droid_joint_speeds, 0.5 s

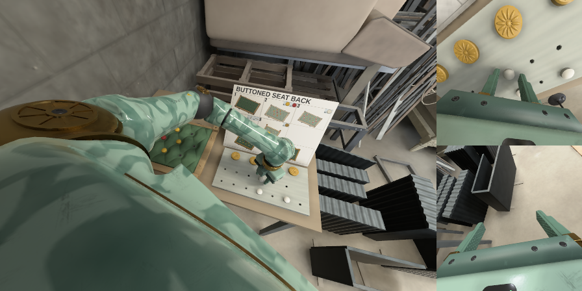R joints -31 18 4 47 21 31 21, 77 -501 655, 64 -37 -68, -65 -74 -21, 110. L joints 67 23 -99 91 90 -86 82, 403 82 890, 0 0 -100, -30 -95 0, 41. Torso joints 451. Base. Head 43 54. Camera 86 49 1478, 43 40 -81, 68 -73 0

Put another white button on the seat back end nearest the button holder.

[0.00, 0.00, 0.00, 0.00, 0.00, 0.00, 0.00, 0.00, -0.03, -0.02, 0.00, -0.04, -0.03, 0.03, -0.03, 1.00, 0.000, 0.000, 0.000, 0.000, 0.00, 0.00]
